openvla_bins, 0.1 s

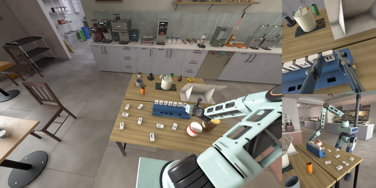R 409 101 857, 8 -10 99, 99 13 -7, 37. Base. Camera 822, 0 -70 -71

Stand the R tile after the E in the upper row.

128 123 119 128 128 128 68 128 128 128
